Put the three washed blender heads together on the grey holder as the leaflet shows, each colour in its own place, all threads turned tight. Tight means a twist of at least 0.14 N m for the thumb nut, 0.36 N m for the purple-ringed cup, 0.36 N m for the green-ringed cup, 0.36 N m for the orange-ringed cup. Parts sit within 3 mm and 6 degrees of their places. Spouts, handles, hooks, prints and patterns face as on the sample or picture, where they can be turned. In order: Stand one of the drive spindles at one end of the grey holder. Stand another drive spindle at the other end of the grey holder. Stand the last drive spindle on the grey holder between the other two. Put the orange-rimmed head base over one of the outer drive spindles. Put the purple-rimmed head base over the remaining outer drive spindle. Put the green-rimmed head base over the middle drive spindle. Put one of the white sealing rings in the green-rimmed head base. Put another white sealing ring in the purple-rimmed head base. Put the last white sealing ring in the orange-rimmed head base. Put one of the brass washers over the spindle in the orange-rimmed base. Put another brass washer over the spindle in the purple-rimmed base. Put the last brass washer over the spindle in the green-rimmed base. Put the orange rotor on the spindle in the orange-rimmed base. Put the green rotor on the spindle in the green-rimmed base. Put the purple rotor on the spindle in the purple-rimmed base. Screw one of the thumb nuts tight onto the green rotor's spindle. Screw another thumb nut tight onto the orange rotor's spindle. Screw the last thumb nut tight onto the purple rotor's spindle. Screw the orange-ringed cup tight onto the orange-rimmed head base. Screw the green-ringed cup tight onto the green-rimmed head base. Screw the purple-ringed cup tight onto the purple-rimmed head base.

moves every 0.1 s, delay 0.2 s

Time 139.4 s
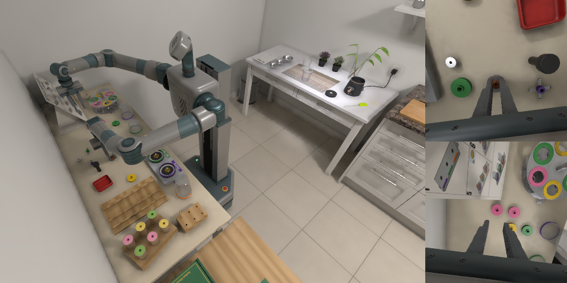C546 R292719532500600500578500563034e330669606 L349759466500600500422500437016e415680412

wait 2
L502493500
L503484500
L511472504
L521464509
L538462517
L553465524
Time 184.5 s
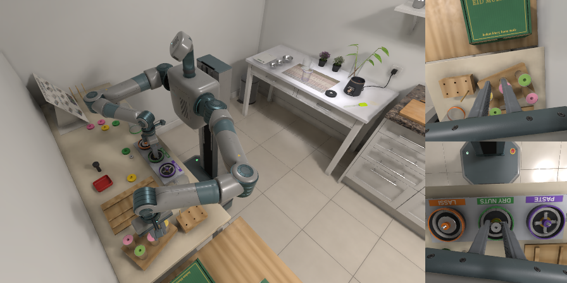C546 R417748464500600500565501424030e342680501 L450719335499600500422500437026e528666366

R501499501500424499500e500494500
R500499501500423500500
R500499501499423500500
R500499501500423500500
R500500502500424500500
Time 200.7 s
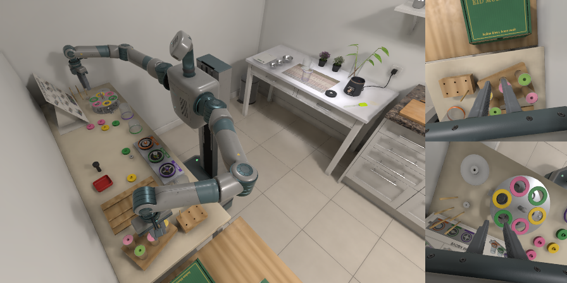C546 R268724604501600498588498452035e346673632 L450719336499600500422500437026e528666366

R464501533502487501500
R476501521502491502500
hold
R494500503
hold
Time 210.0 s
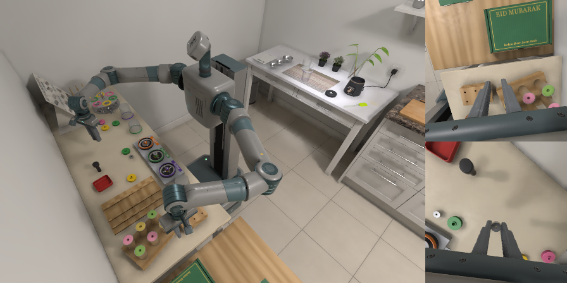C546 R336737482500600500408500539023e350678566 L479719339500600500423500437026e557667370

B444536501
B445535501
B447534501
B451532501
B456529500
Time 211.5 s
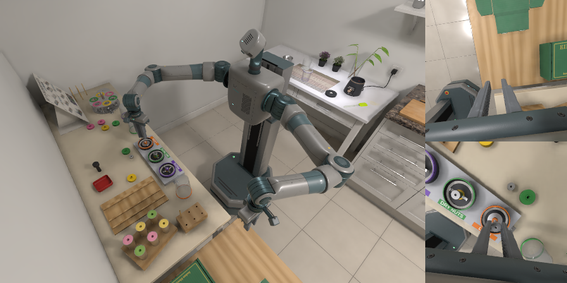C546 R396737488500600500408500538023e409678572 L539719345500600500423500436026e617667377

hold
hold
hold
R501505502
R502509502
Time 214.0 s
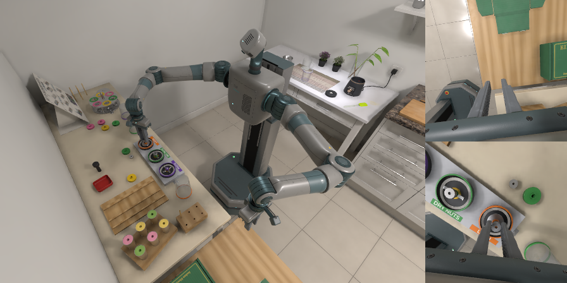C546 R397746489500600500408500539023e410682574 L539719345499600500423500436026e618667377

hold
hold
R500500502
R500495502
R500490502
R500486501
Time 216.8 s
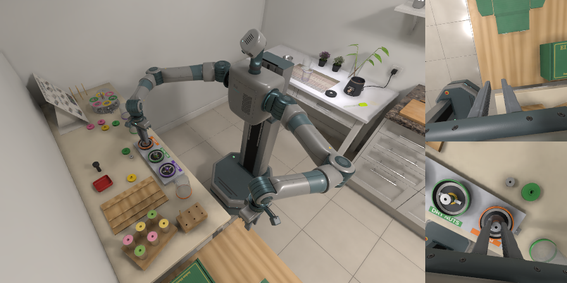C546 R397747489500600499429500570024e410684574 L540719345499600500423500436026e618667377

R500500502500575500500
R500500502500575500500e500501497
R500500502501575500500
R500500502501575500500
R500500502500575500500
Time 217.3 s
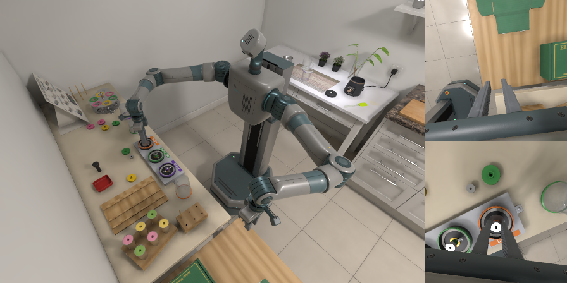C546 R397747489500600499513501599024e410685574 L540719345499600500423500436026e618667377

R500500502500576500500
R500500502500576500500
R500500502500575500500
R500500502500575500500
R500501502501575500500
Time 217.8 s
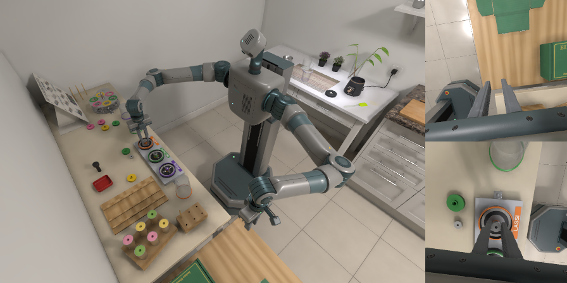C546 R397747489500600500596500529024e410687573 L540719345499600500423500436026e618667377

R500501502501575500500
R500501502501575500500
R500501502500575501500
R500501502500576501500e500502496
R500500502501576501500
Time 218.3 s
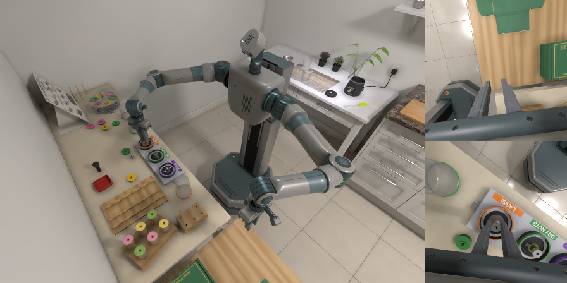C546 R397747489501600500581500441024e410689573 L540719345499600500423500436026e618667377

R500500502501576500500
R500500502501575500500
R500501502500575500500
R500501502500575500500
R500501502500575500500
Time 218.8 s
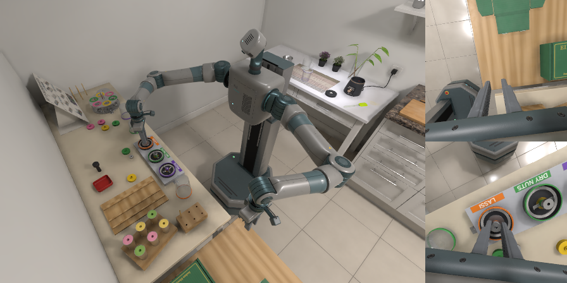C546 R397747489500600500489500401023e411690573 L540719345499600500423500436026e618667377

R500501502501575500500
R500501502501575500500
R500501502501559500500
R500501502500536500500
hold
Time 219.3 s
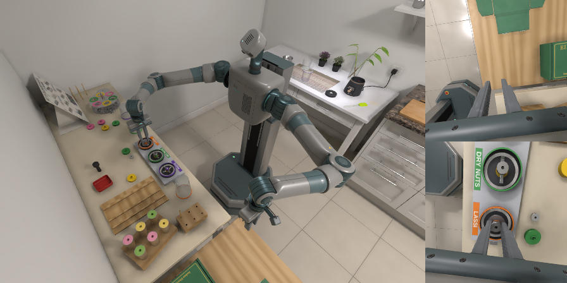C546 R397747489500600500406500465023e411693572 L540719345499600500423500436026e618667377

R500500502500506500500
hold
hold
R500501502500500500510
R500501502500500500507
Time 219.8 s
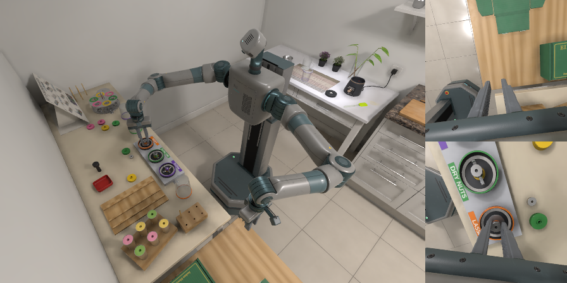C546 R397747489500600500402500479023e411693572 L540719345499600500423500436026e618667377

R500500502500499500500
R501498501500483500500e497481499
R501498501500460500500e496471501
R500498501500440500500
R500499501500430500500
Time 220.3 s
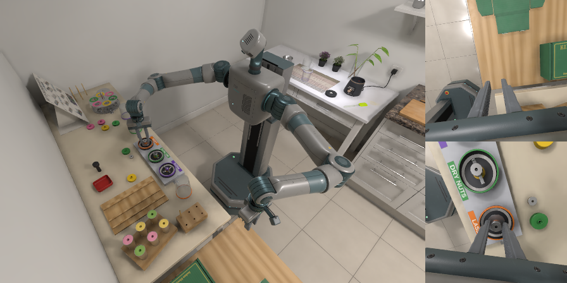C546 R397748489500600500404500471030e411689573 L539719345500600500423500436026e618667377

R500500501500426500500
R500500501499425500500
R500499501499424500500
R501499501500424500500
R501499501500424500500e499493497
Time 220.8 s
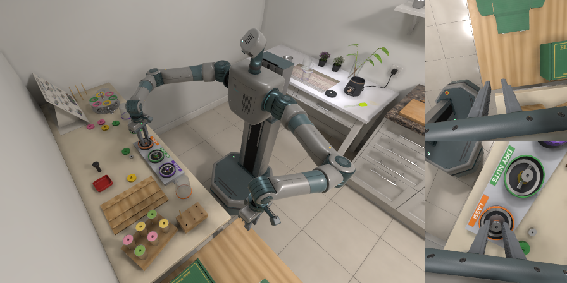C546 R397748489500600500469500405030e410685573 L540719345499600500423500436026e618667377

R501499501500424500500
R500499501500424500500
R500499502500424500500
R500499502500424500500
R500499501500424500500
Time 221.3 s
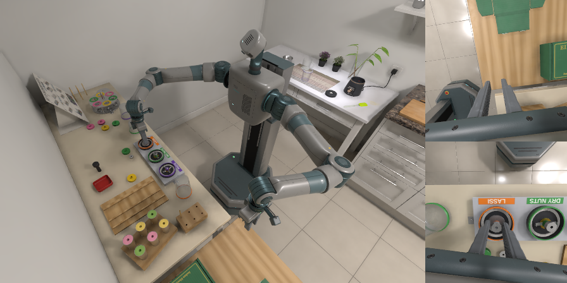C546 R397748489500600501567501426030e410683573 L540719345499600500423500436026e618668377

R500499501500424500500
R500499501500424500500
R501499501500424500500
R501499501500424499500
R501499501500424499500e500496498
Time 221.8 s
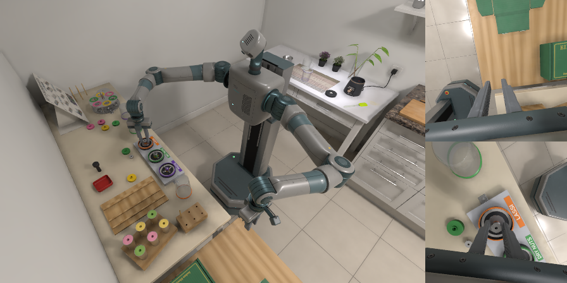C546 R397748489499600500598501522030e410683574 L540719345499600500423500436026e618668377

R500499501500424500500
R500499501500423500500
R500500501500423500500
R501500501500424500500
R501500501500424500500
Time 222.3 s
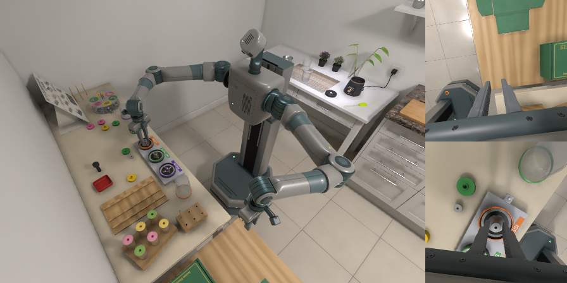C546 R397747489500600500519500598030e410681574 L540719345499600500423500436026e618667377

R501499502500424500500
R500499502500424500500
R500499502500424500500
R500499501500435500500
R501499501500456500500e500498498
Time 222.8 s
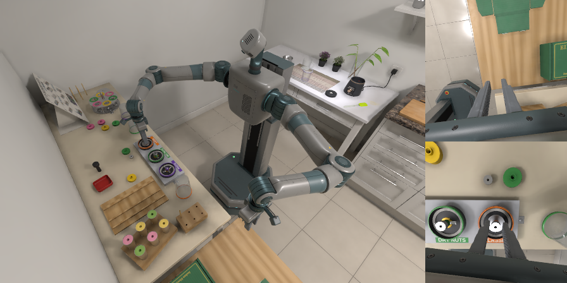C546 R397748489500600500424500565030e410681574 L540719345499600500423500436026e618667377

R501499501500478500488
hold
hold
hold
R500499501500510500500
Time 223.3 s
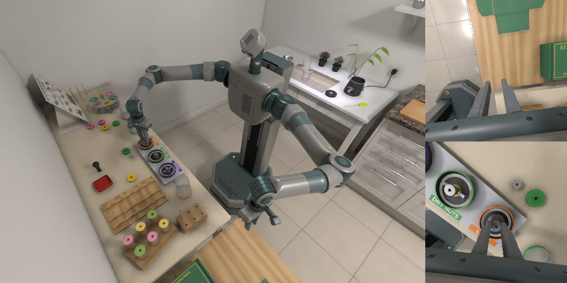C546 R397748489500600500405500533024e410681574 L540719345499600500423500436026e618667377

R500499501500532500500
R500500501500554500500
R500500501500568500500
R500500501500573500500e500501497
R499500502500575501500
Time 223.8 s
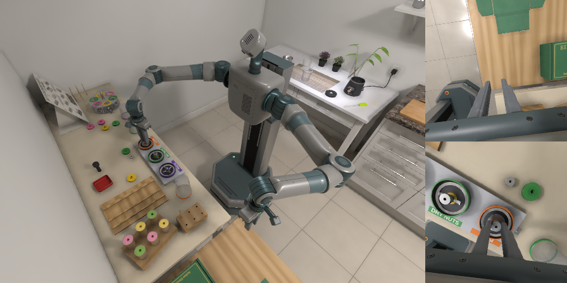C546 R397748489500600500423500564024e410681574 L540719345499600500423500436026e618667377

R499500502500576501500
R499500502500577501500
R499500502500577500500
R500500502500577500500
R500500502500576500500
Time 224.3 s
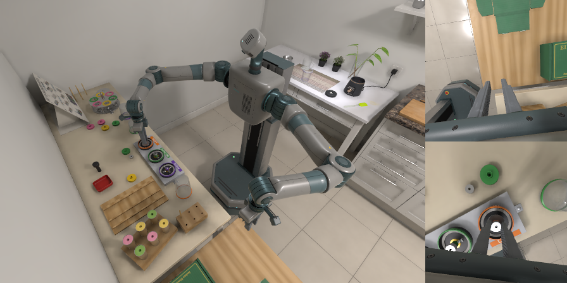C546 R397748489500600500517500599024e410682574 L540719345499600500423500436026e618667377

R500500502500576500500e500501498
R500500502500576500500
R500500502500577500500
R500500503500577501500
R500500503501577501500
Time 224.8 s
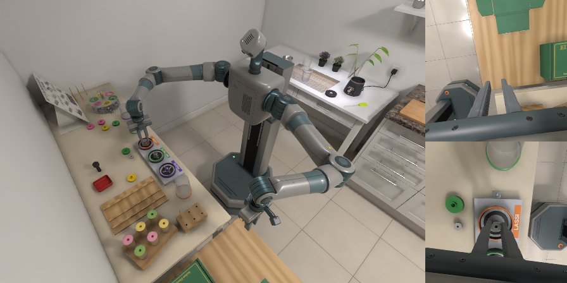C546 R397748489500600500594500535024e410683574 L540719345499600500423500436026e618667377

R500500503501576500500
R499500502501576500500
R499500502500576500500
R500500502501577501500e500500496
R500500502501577501500
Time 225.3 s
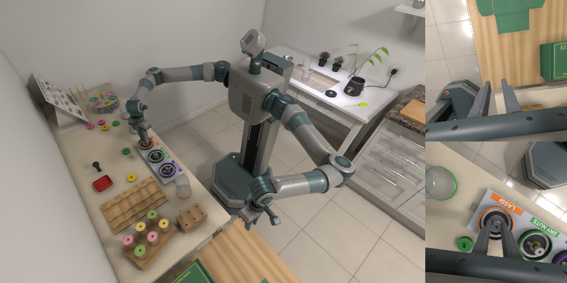C546 R397748489501600500569499428024e410684573 L540719345499600500423500436026e618667377

R500500502501577500500
R500500502501576500500
R500500503500576500500
R500500502500576500500
R500500502500576500500
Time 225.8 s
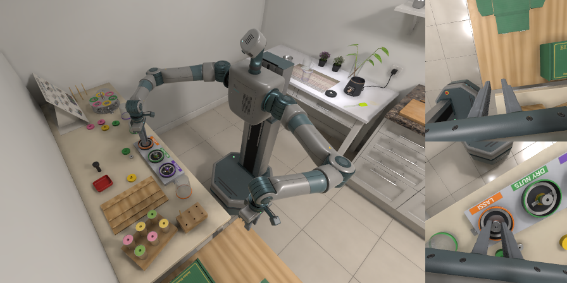C546 R397748489501600500481500402023e410685573 L540719345499600500423500436026e618667377

R500500502501577500500
R500500502501571500500
R500500502501551500500
hold
hold
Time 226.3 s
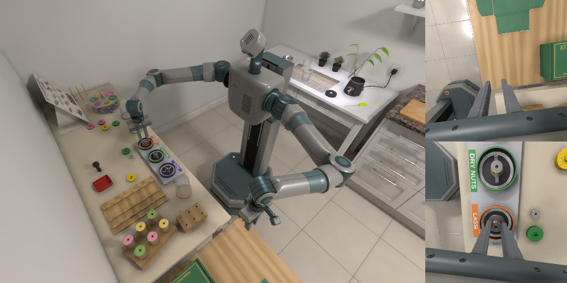C546 R397748489500600500406500465023e410687573 L540719345499600500423500436026e618667377

hold
hold
hold
R500500501500501501510
R500500501500501501507
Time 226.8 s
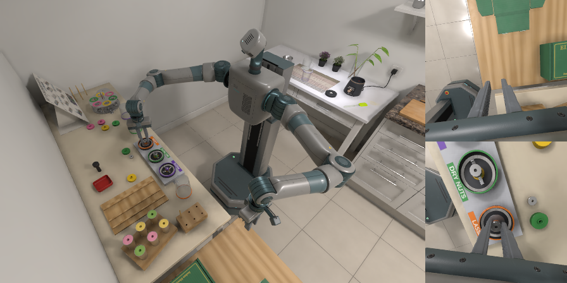C546 R397748489501600500402501480023e410687573 L540719345499600500423500436026e618667377

R501499501500495500500
R501499501500474500500
R501498501500452500500e499494497
R501499501500435500500
R500499501500428500500
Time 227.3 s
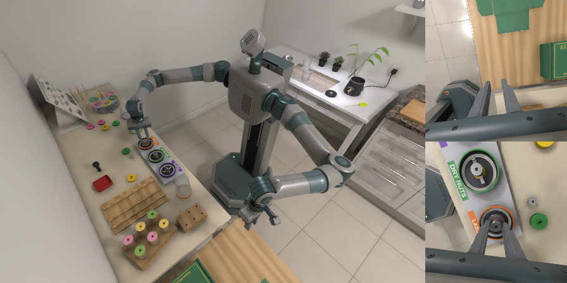C546 R397748489500600500406500467030e410687573 L539719345499600500423500436026e618667377

R500499501500425500500
R500499501500424500500
R500499501499424500500
R501499501499423500500
R500499501500423500500
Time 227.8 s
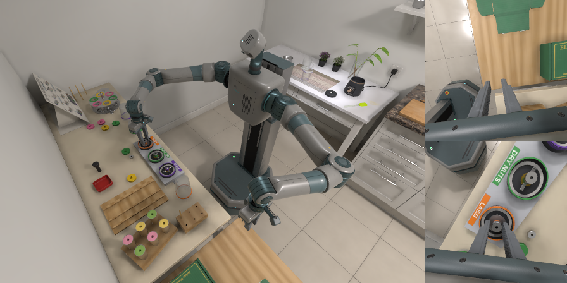C546 R397748489500600501486501401030e410685573 L540719345499600500423500436026e618668377

R500499501500423500500
R500499501500424500500e500496499
R501499501500424500500
R501499502500424500500
R501500502500424500500
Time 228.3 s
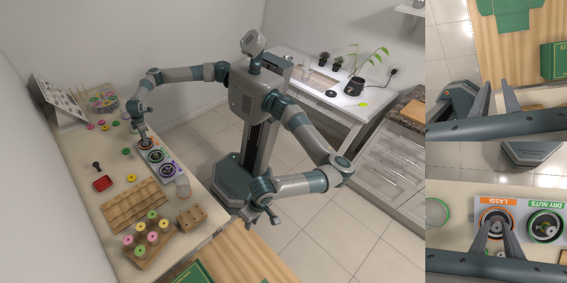C546 R397748489500600500573500431030e410684573 L539719345499600500423500436026e618667377

R500499501500424500500
R500499501500424500500
R500499501500423500500
R501499501500423500500e500496499
R501499501500423500500
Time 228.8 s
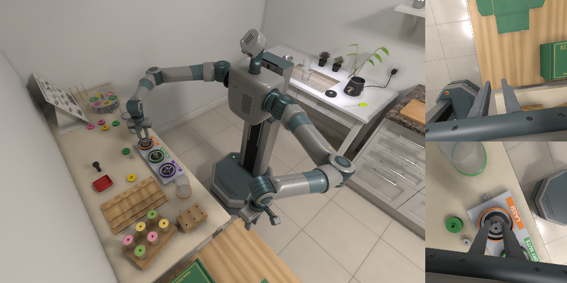C546 R397748489499600500596500529030e410683574 L540719345499600500423500436026e618667377

R500499501500424500500
R500500501500424500500
R500499501500424500500
R500499501500424500500
R500499502500424500500
